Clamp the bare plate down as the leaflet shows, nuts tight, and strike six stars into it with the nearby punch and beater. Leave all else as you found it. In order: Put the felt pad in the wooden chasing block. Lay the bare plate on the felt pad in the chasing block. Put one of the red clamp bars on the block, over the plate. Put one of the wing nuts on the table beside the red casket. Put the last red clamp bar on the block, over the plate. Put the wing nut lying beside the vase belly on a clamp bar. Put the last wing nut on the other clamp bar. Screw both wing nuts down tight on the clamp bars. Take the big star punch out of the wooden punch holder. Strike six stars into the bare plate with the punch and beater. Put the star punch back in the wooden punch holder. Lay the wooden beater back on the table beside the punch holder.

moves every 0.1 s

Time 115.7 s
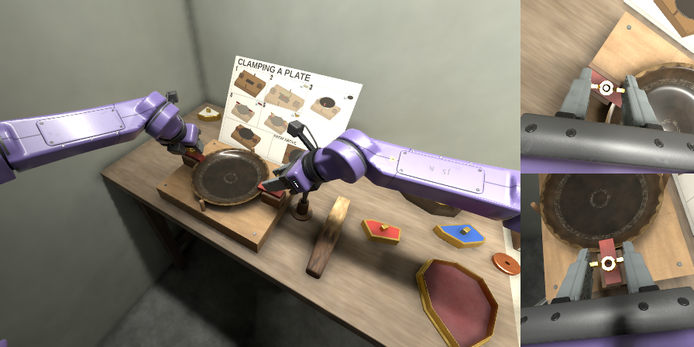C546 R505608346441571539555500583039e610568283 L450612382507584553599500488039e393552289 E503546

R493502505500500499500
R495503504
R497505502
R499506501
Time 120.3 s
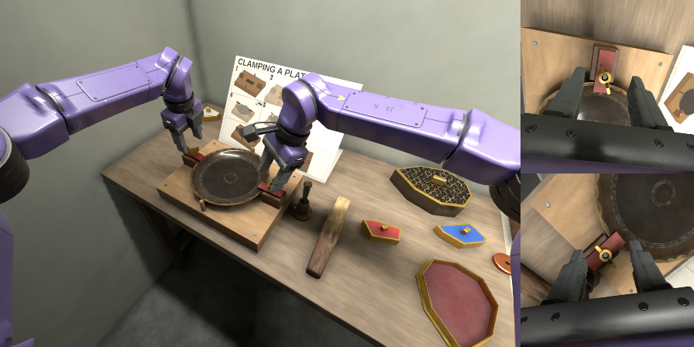C546 R504607346474597501451486586054e586553294 L449607380493599513549492587054e412549299 E503546

R502501500503479488500 L501501499493476494500
R502501500503479488500 L502501499492476494500
R502501500503478487500 L502501499492477494500
R503501501503478487500 L502502499493480495500
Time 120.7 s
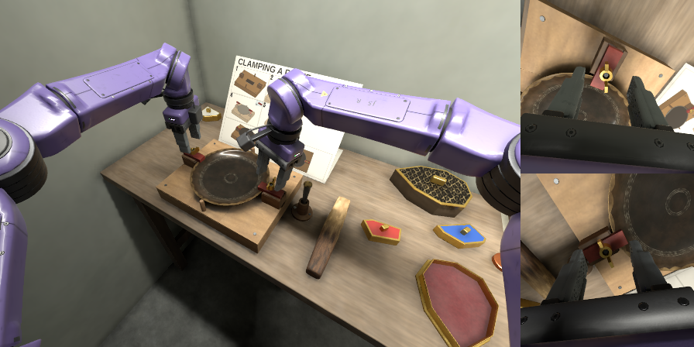C546 R505607346487599499431491572054e580550295 L450607380497600504524497597054e416550301 E503546

R502501501502479488500 L501504499495484496500
R502501501502482490500 L500509499497490497500
R501504500502486492500 L500513499
R501509500501491495500 L500512500499498499500
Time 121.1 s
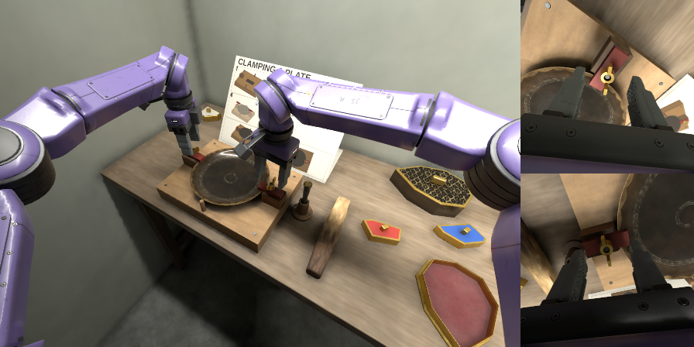C546 R506608346498600500418498557054e574547295 L450610380500600500513500599054e417553302 E503546

R501514500501495497500
R500512500 L500503500
hold
hold
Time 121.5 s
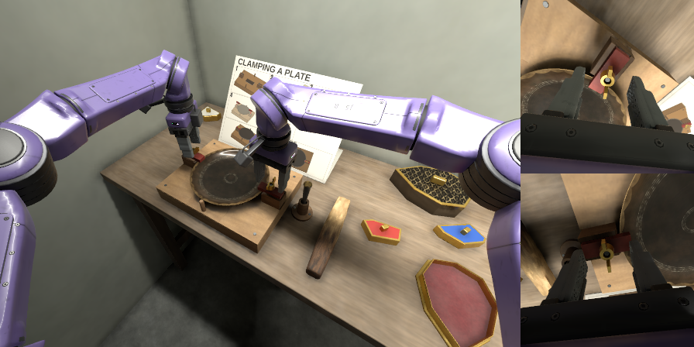C546 R506611346500600501416500555054e573548296 L450611380501600499513500599054e417553302 E503546

hold
hold
hold
R501500501499500500460 L501499501500500501460
R502500501499499500460 L501499501501499501460
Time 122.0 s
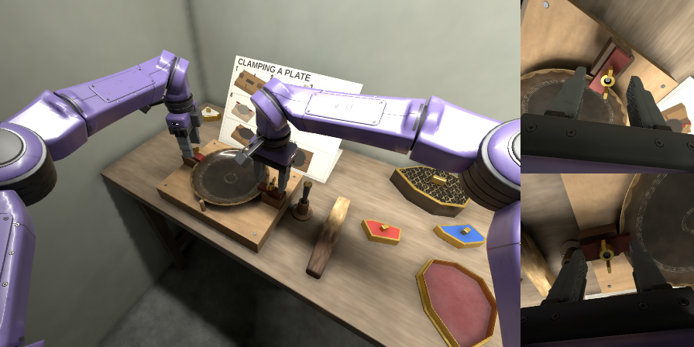C546 R506611346500600501416500555046e573548296 L450611380500600500513500599036e417553302 E503546

R501500501499499500460 L501499501501499501463
R501500500500499500485 L501500500
R500500500 L500500500500500500500
hold
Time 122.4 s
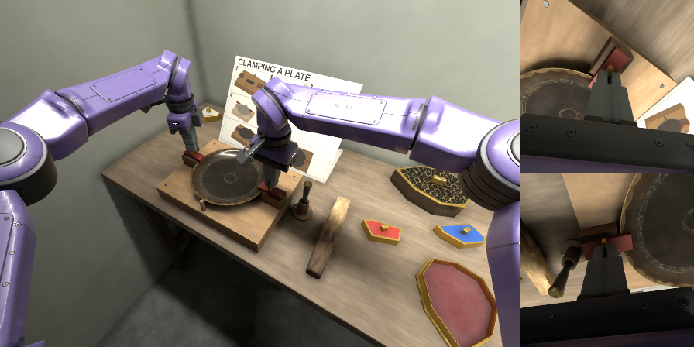C546 R506611346500600500416500554003e573548296 L450611380500600500512500599003e417553303 E503546

hold
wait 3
R500500500500522500500 L500500500500523500500
R500500500500544500500 L501500500500546500500
R500500500500564500500 L501500500500565500500
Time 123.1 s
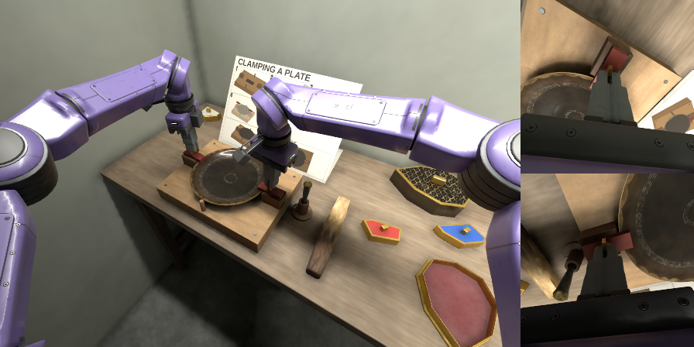C546 R506611346500600500426500567003e573548296 L450611380500600500529500596003e417553303 E503546

R500500500500571500500 L501500500500572500500
R500500501500573500500 L501500500500574500500
R500500501500574500500 L501500501500575500500
R500500501500574500500 L501500501500575500500
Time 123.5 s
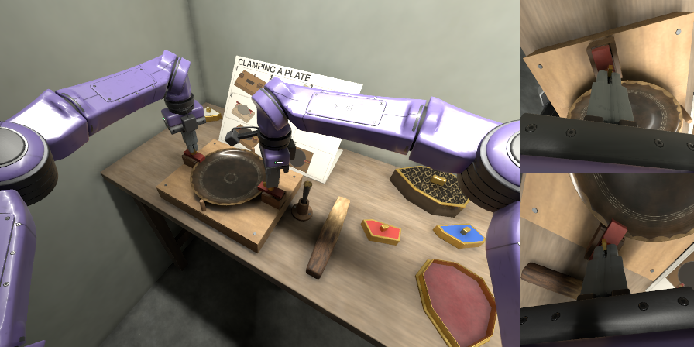C546 R506611346500600500494500600003e573549296 L450611380500600500588500547003e418553303 E503546

R500500501500574500500 L501500501500576500500
R500500501500573500500 L501500501500576500500
R500500502500573499500 L501500501500576500500
R500500502500574499500 L501500501500575500500
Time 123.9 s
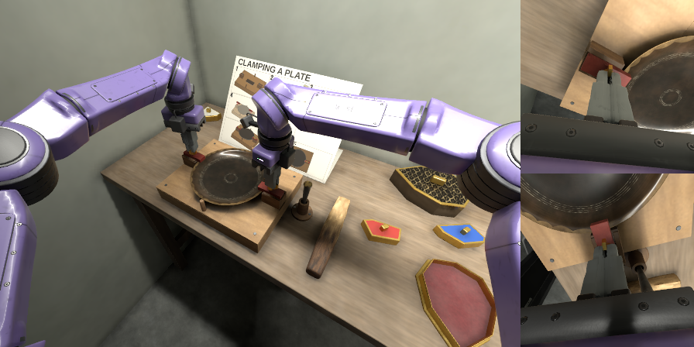C546 R506611346500600500567500574003e573549297 L450611380499600500595500468003e418553303 E503546

R500500502500574499500 L501500501500575500500
R500500502500574499500 L501500501500575500500
R500500502500574500500 L501500501500576500500
R500500502500574500500 L502500500500576500500
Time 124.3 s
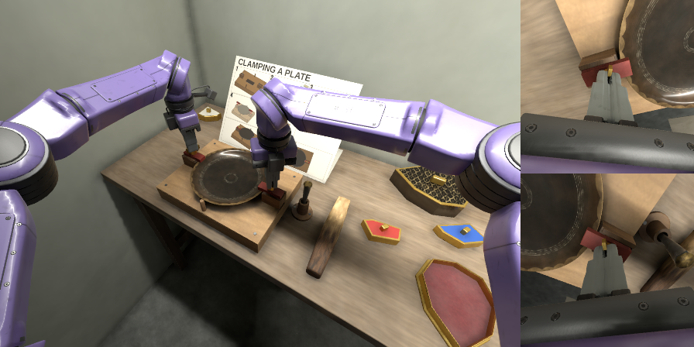C546 R506611346500600500600500503003e573550297 L450611380500600500542500409003e418553303 E503546

R501500503500567500540 L502500500500568500540
R501500503500529500540 L502500500500530500540
R501500502500485500540 L501500500500485500534
R500500500500448500512 L500500500500449500500
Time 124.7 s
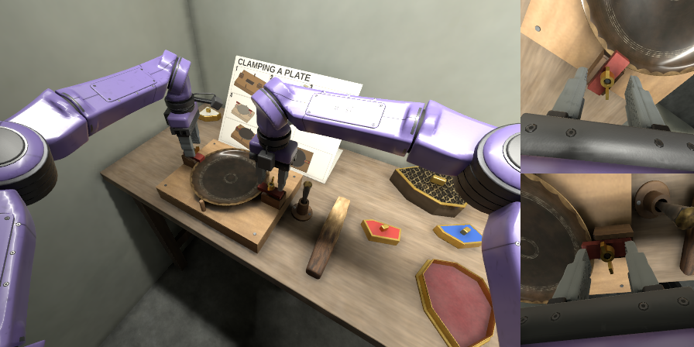C546 R506611346500600500592500460044e573550297 L450611380500600500497500400048e417553302 E503546

R500500499500431500500 L499500500500431500500
R500500499500425500500 L499499500500426500500
R500500500500424500500 L500500500500424500500
R500500500500424500500 L501500500500424500500
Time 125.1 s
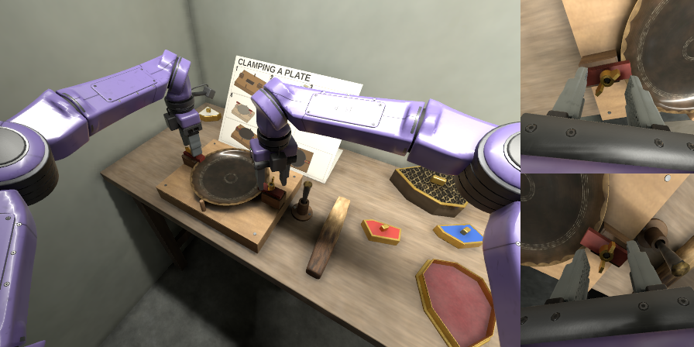C546 R506611346500600500597500524048e573550297 L450611380499600500559500419048e418553303 E503546

R500500500500424500500 L501500500500424500500
R500500500500424500500 L500500500501424500500
R500500500500424500500 L500500500501424500500
R500500500500424500500 L500500499500424500500
